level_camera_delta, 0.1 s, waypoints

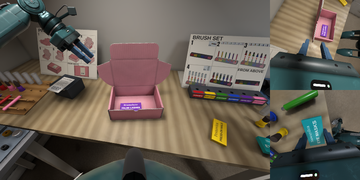R 491 397 147, 0 100 0, -28 0 -96, 54. L -192 202 426, 62 79 1, 4 -2 -100, 40. Base. Head 0 42. Camera 1219, 0 67 74, 100 0 0

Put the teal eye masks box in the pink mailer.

R499453502500500500490 L500500500500500501500 B500500500 E502497
